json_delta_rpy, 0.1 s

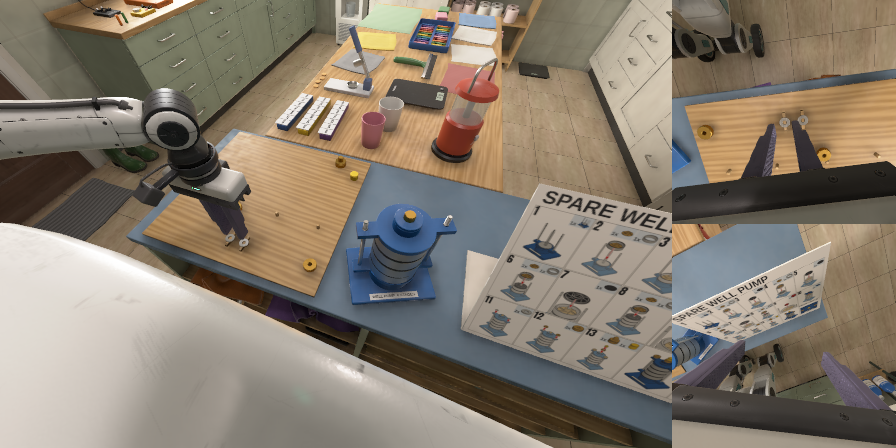R 361 -400 1201, 0 0 -100, -48 -88 0, 128. L 341 350 900, 0 0 -100, -6 100 0, 27. Base. Head 23 54. Camera 137 28 1359, 54 23 -81, 39 -92 0

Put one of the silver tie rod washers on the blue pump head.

{"left": {"position": {"x": 2.1, "y": -0.1, "z": -12.3}}}
